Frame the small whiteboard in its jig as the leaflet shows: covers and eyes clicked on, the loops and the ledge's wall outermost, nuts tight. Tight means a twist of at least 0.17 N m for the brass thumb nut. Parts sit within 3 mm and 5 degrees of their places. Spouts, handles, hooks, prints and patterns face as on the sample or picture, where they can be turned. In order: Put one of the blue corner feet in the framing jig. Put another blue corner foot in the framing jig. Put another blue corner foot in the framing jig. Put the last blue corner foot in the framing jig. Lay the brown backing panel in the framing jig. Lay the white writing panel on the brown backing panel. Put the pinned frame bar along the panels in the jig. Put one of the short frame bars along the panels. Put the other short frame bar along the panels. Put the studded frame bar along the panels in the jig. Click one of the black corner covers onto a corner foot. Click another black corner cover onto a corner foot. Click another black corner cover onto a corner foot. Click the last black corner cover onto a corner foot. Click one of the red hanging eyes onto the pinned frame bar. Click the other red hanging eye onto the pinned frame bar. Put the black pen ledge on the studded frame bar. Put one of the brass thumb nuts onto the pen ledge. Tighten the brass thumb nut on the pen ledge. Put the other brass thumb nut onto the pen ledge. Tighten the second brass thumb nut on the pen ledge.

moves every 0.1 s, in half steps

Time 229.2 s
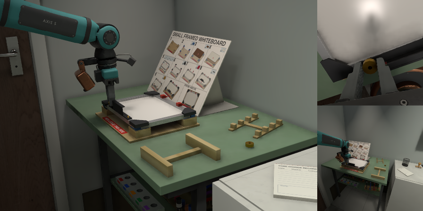C518 R455595560503600502531501405023

hold
R499500497502546501490
R499500497502592501500
R499500498503630503500
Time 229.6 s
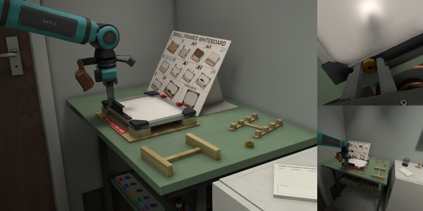C518 R455595560503600502515501401022

R498500500504646503500
R498500498504652502500
R500500498504656501500
R499498498505656502500
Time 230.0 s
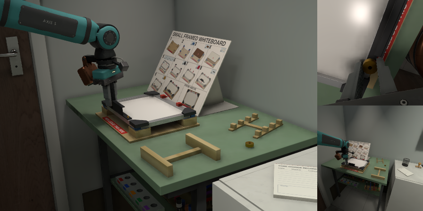C518 R455595560503600501442503419022

R499498498504656502500
R499498499503656503500
R498498499503656502500
R498498499504656501500
